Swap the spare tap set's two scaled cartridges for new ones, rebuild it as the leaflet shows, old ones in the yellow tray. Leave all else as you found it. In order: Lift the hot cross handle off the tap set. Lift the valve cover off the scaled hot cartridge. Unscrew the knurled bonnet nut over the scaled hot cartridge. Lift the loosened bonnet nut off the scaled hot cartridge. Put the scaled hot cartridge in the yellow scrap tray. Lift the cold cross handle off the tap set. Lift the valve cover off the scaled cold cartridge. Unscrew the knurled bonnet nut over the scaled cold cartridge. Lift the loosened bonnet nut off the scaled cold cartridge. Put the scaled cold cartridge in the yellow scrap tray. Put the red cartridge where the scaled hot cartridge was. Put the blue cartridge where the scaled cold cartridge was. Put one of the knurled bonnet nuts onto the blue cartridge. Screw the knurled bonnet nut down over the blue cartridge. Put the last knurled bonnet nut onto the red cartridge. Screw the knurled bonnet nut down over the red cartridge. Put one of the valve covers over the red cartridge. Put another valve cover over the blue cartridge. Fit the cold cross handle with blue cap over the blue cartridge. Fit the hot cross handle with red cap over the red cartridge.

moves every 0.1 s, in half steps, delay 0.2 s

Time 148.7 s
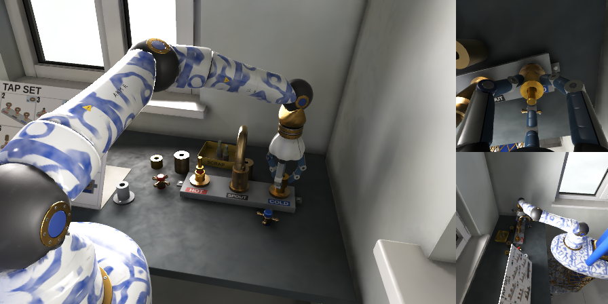C531 R544623421504600508544505410031t500476646i520512646m479512646e466542392

R499500502500608497500e486524509
R499500502501600498500t500506498i491496497m508494497
R499500502500566500500t500502499i497499499m503498499
R500500500500518500500t500499500i501500500m499500500
R500500500500462500500t500499500i501501500m499501500e500498500
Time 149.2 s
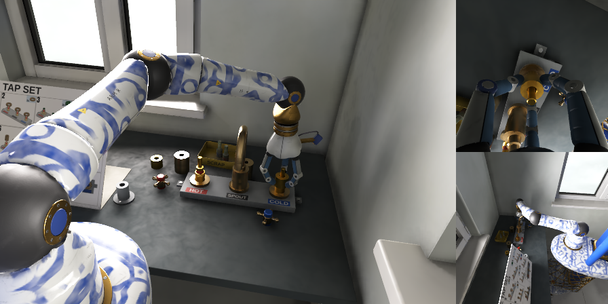C531 R544623421509600501458505409032t500476646i521512647m479512646e463548393

R500500500500416500500t500498500i501501500m498501500
R501500498500396500500t500498500i502501500m498501500
R503498497500392500500t500496500i503501500m496502500e514482493
R501498498499392502500i503501500
R500500500500392503500t500497500i503501500
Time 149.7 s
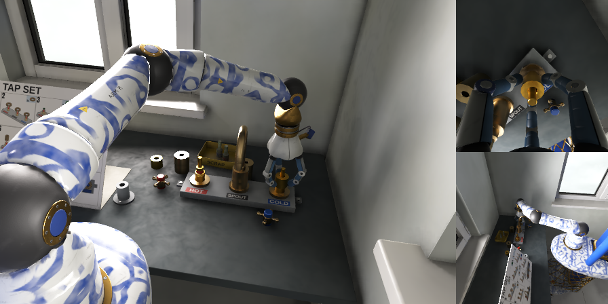C531 R544623421506600506528504404039t500473646i523514647m476513646e465544392

R501498498502392501500m499501500e525486490
R501498498502390501500m499501500
R500500500500392500500t500499500
R503500500500392500500e528498490
R502498501502392501500
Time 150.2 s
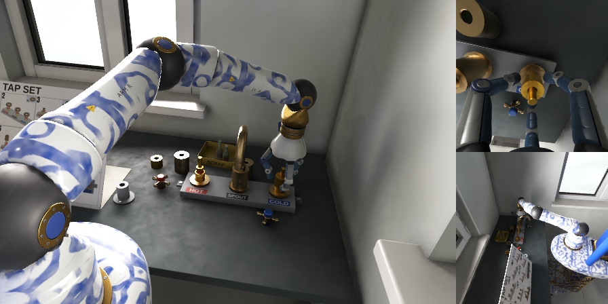C531 R544623421498600508597504475045t500470646i526515647m473515646e471540389

R502500501502394501500
R500500500500394500500e521504494
R500500500499392502500
R502500501499394502500
R502498501502392501500e512504495
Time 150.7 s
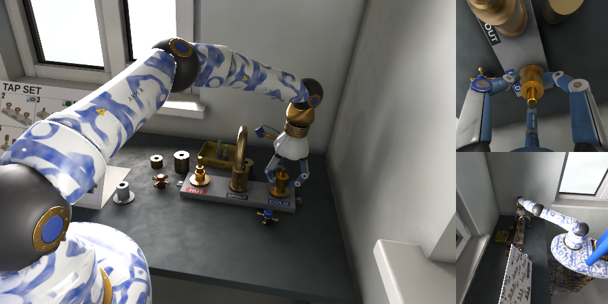C531 R544623421492600502571504570045t500469646i526515647m473515646e478541387

R499498502502392501500
R497500500500392500500
R500500500500392500500
R499498502500394500500e496496502
R499500502500394500500
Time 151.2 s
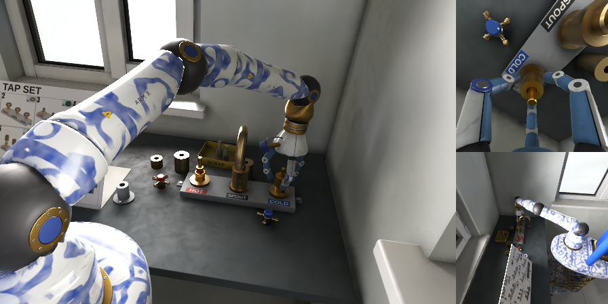C531 R544623421494600494477504597045t500469646i526515647m473515646e480540386

R499500502500394500500
R498498499500392500500
R498498499500392500500t500502500i497499499m502499500e487478499
R497500500500392500500t500504500i495497499m504498500
R497500500500402500500i495498500
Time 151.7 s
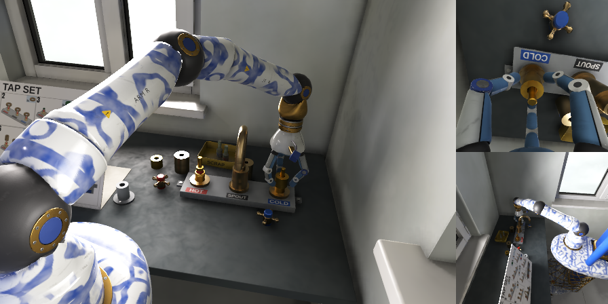C531 R544623421502600492405504530045t500470646i526515647m473515646e478535385

R501498498500440500500t500504500i496498500m504498500
R501498498500480500500t500504500i497498500m504498500
R500500500i496497500m504498500
R499500502500500500500t500504500i501500500m500500501
R500500500500508500500t500501500i497498499m503498499
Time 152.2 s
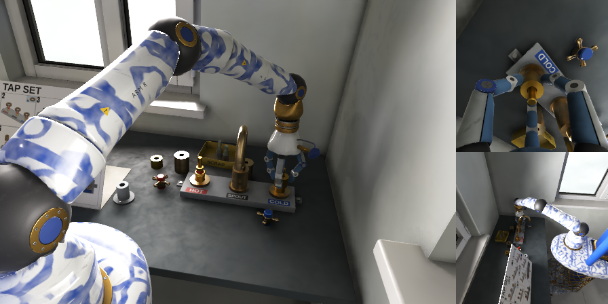C531 R544623421506600494402505483034t500475646i521513647m478512647e477531384

R500500500500546500500t500505498i492495496m508496496e498518509
R500500500500586500500t500508496i487492494m513493494
R502500501500604500500t500509496i487494494
R503500500500606500500m510493495
R501500498500608500500e509524505
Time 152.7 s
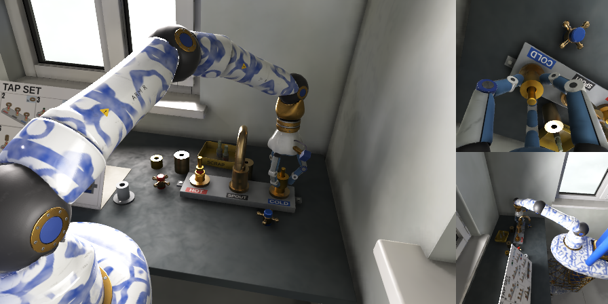C531 R544623422500600492411504545031t500476646i521511646m480512646e478536385

R501500498500608500500
R501500498498606499500
R501500498500606500500
R501500498500608500500e502510501
R500500497500608500500
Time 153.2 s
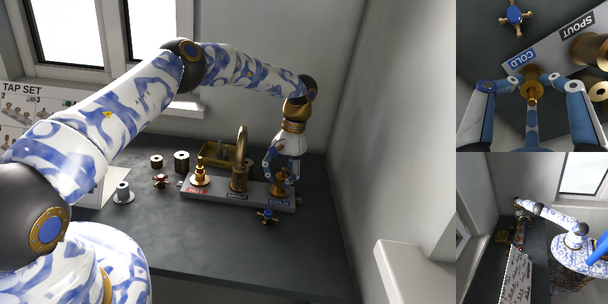C531 R544624422493600495482504598031t500476646i520511646m480512646e480540386

R500498497500608500500
R500498497500606500500e489500506
R498500499498608499500
R498500499498608499500
R498498499500606500500
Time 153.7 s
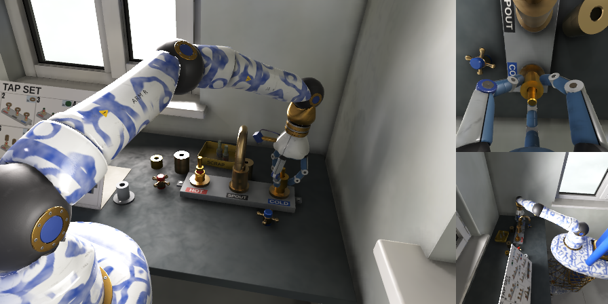C531 R544624421492600503575504566031t500476646i520511646m479512646e477541387

R498500499500606500500e475502510
R498500499500606500500
R498500499498608499500
R498500499498608499500i488495495m511492495e471508512
R497498500500608500500
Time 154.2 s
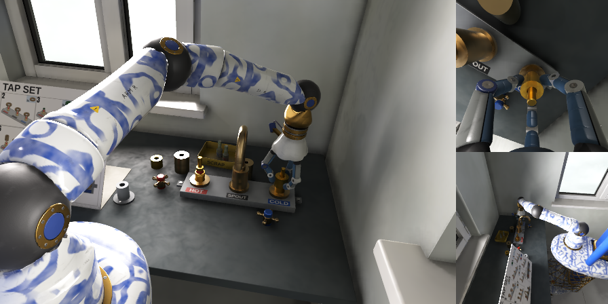C531 R544624421498600508596504471031t500476646i520511646m479512646e471540389

R497500500500606500500e472512510
R497500500498608499500
R497500500498608499500e475520510
R499500502501606498500
R499500502500606500500
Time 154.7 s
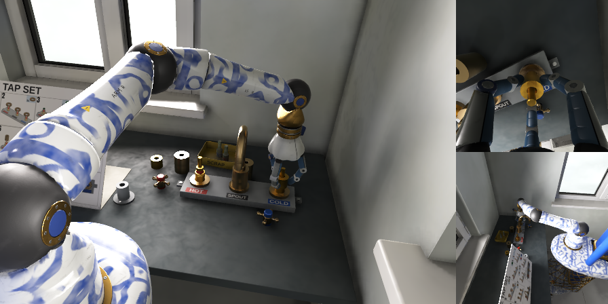C531 R544624421506600506525504403031t500476646i520512646m479512646e465545392

R499500502498600499500t500506498i491496497m508494497e492524506
R499500502498566499500t500502499i497499499m503498499
R499500502500518500500t500499500i501500500m499500500
R500500500502460501500t500499500i501501500m499500500
R500500497500416500500t500498500m498501500e503482497
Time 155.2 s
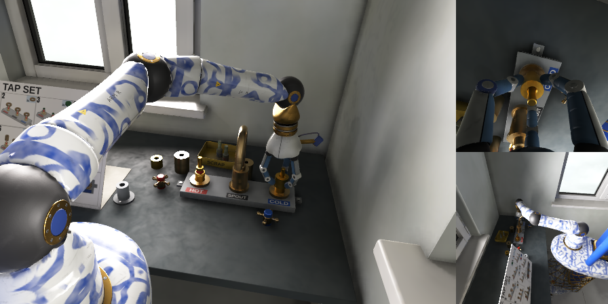C531 R544624422508600501462504408034t500475646i522513646m479512646e463548394

R500500497500396500500t500497500i501501500m498502500
R501498498500392500500t500496500i503501500m496503500e514480493
R501498498502392501500t500497500i503501499m497502500
R500500500502390501500i503501500e522484490
R503498500500392500500t500499500m499501500
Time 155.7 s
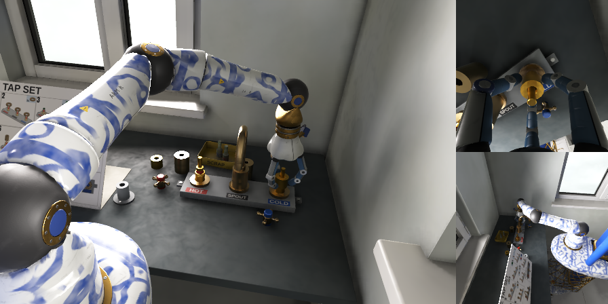C531 R544624421505600508547505412041t500471646i524514646m475515646e466543392

R503498500500392500500i502501500
R503500500499392502500t500499500m499500500e528498490
R501500498499394502500i501500500m499500500
R500500500502392501500
R500500500502392501500e525498490
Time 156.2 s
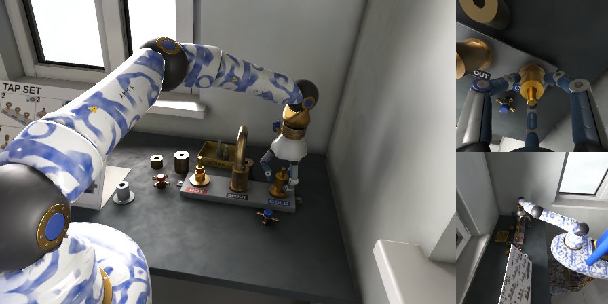C531 R544624421496600507600504495045t500470646i526515646m474515646e473541389

R502498501500394500500
R502500501499394502500e519508493
R500500500499394502500
R499500502502392501500
R499498502502394501500e508502497
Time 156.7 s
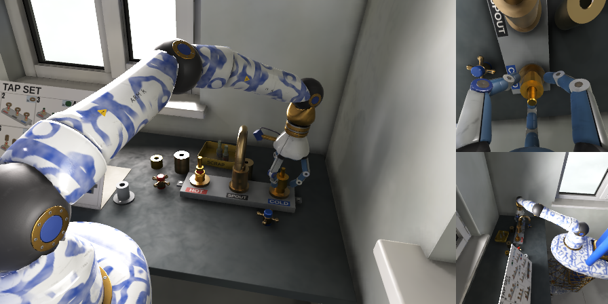C531 R544624421491600500555505583045t500470646i527515646m473515646e479541387

R500498500500394500500
R499500502500392500500
R499500502500392500500
R499500502500392500500e493492502
R499500502500394500500
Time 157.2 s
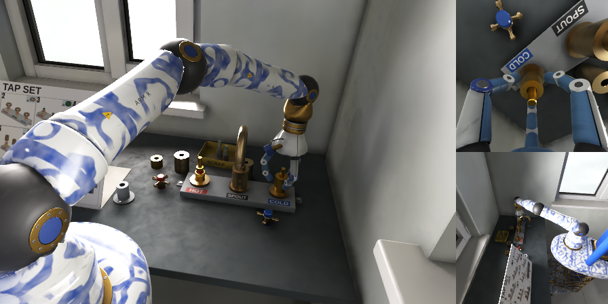C531 R544624422495600493457504590045t500470646i527515646m473515646e480540386

R498498499500394500500
R498498499500392500500t500501500i498499500m502499500e489476498
R498500499499392502500t500503500i496498500m504498500
R497500500500400500500
R500498500500438500500t500503500i496498500m504498500e493484496
